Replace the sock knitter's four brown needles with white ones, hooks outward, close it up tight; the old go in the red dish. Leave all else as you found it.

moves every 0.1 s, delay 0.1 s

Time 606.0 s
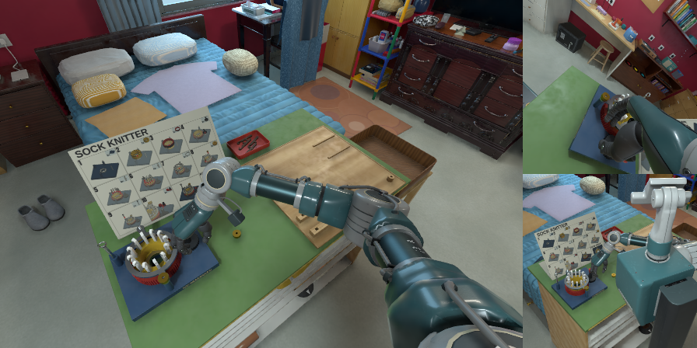C548 R462657335499600500411499453032t515523625i524570625m506570625r490540566l479539559e555603314 E480547

R541515539500513499500e524495496
R540515539500513499500
R534519533501511500500
R526526525501508500500
R515529514501505500500
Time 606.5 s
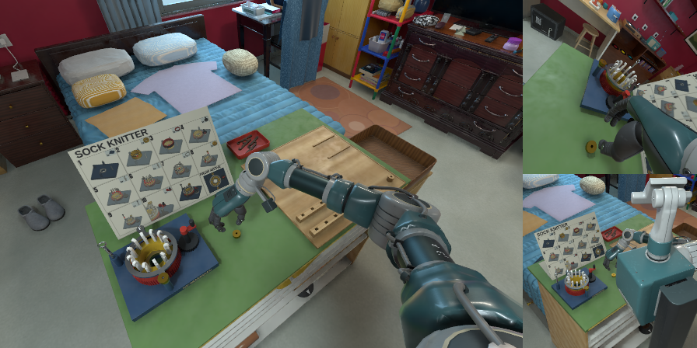C548 R480666353500600500404500472032t515523625i524570625m506570625r490540566l479539559e563602312 E480547

R505527505
R499517499
R499506498
hold
hold
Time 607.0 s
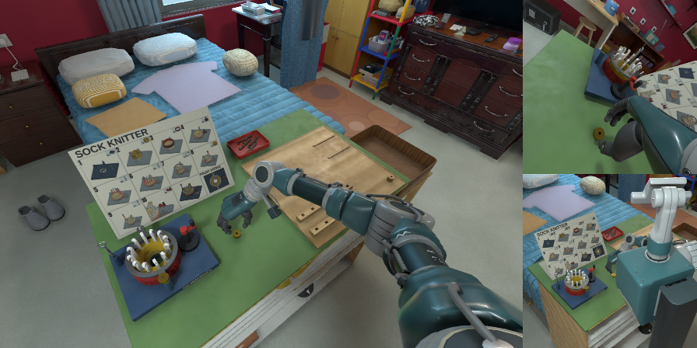C548 R482674354500600500404500474032t515523625i524570625m506570625r490540566l479539559e562605310 E480547

hold
R497508499
R496516499
R496520498
R497516499
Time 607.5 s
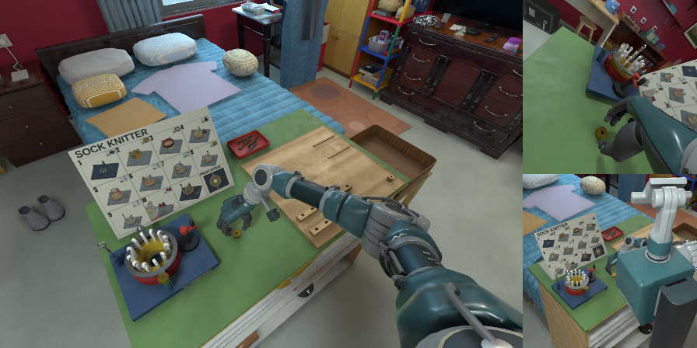C548 R481678354500600500404500474032t515523625i524570625m506570625r490540566l479539559e560606310 E480547

R499513499
R499511499
R500507498
hold
hold
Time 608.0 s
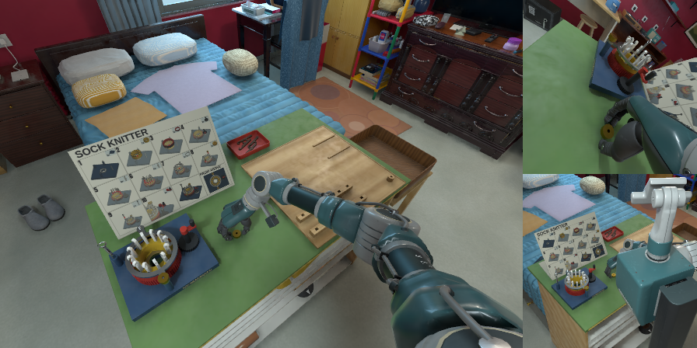C548 R481684354500600500404500474032t515523625i524570625m506570625r490540566l479539559e557609309 E480547

R499499499
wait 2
Rt500504500i500498500m500498500
Rt500506500i500495500m500496500
Rm500496500
Rt500505500i500495500m500496500
Rt500505500i500495500m500496500
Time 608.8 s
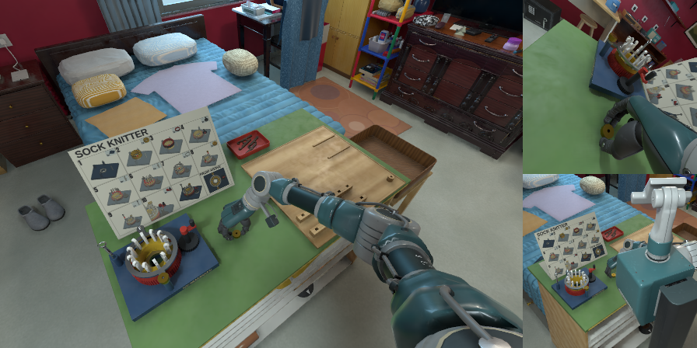C548 R481684354500600500404500474023t515528625i524566625m506566625r490540566l479539559e557609309 E480547

Rt500500499i500495500m500495500
Rt500504498i500499499m500499499
Rt501512496i499496498m500497498r500500498l500501498
Rt502519495i499495498m499495498r500500497l501500497
Rt502518495i499493498m499493497
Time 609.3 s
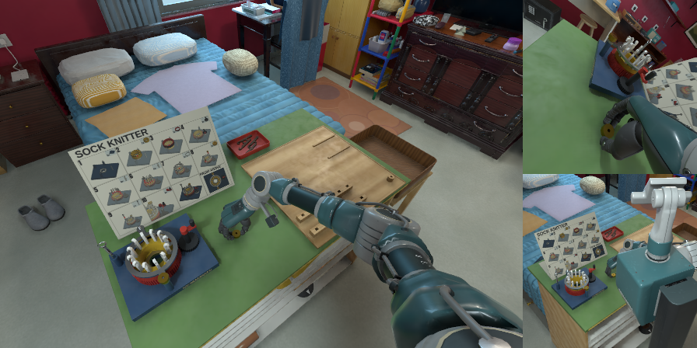C548 R481684354500600500404500474020t515530624i524564625m507565625r490540565l479539558e557609309 E480547

Ri499492498r500500497l501501497
Rt501515496i498491498m500492497r500500497l501501497
R500498499i498491497
R500491499r500501497l500500498
R500484499
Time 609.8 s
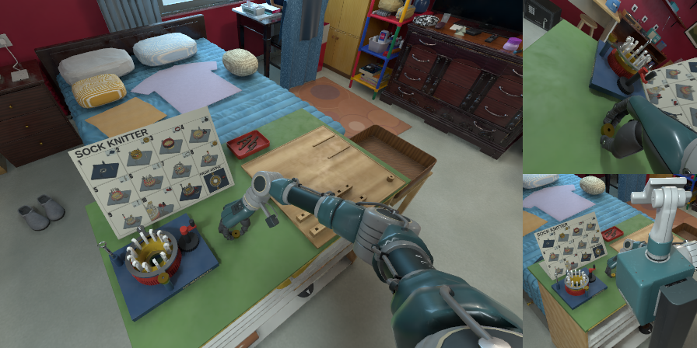C548 R481683354500600500404500474019t515531624i523564625m506564625r490540560l479540554e557609309 E480547

R499480499i499492498r500501497l500500498
R499482498e506491505
R499488499
Rr500501498l500501499
hold
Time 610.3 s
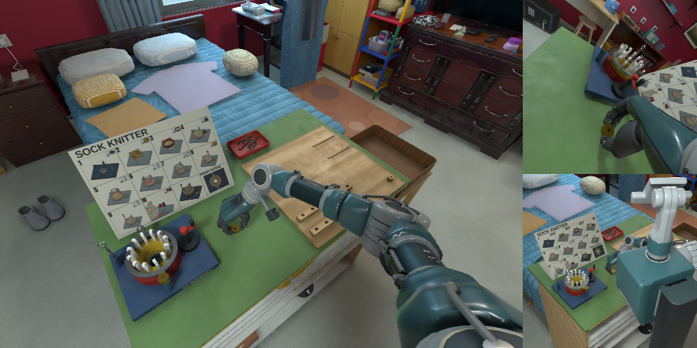C548 R481676354500600501404500474019t515531624i524564625m506564625r490541557l479540552e560606311 E480547

hold
R500486498
R500472498r499501499l500501500
R500458499500500500500
R500453499
R499447499
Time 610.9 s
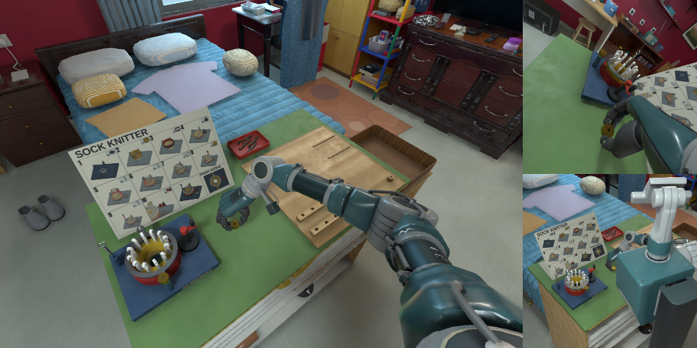C548 R481665354500600500404500474019t515531624i524564625m506564625r490543556l478542551e565601312 E480547

R499445498
R500447498e508478510
R500451498
R500461499
R499471499
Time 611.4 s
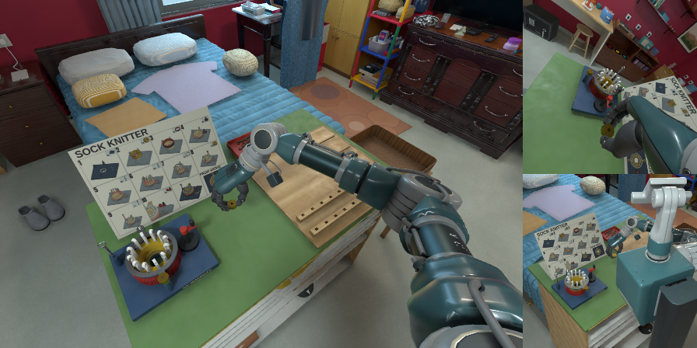C548 R481639354500600500404500474019t515531624i524564625m506564625r489543556l478542551e569591316 E480547

R499485499
hold
R500499498
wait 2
B500500502
B500499507
